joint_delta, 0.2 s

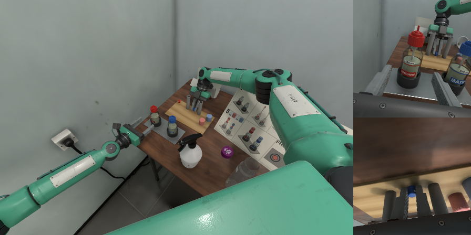R joints 77 34 -106 46 125 -79 59, 685 -323 24, -28 39 -88, -82 -58 0, 14. L joints 43 34 -77 96 113 8 117, 616 -22 81, 58 -80 -13, -81 -59 0, 73. Torso joints 632. Base. Head -18 49. Camera 130 -25 669, 62 -20 -76, -31 -95 0

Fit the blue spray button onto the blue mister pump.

R542518478537516490519486 L502501497501503502499500 B500500500
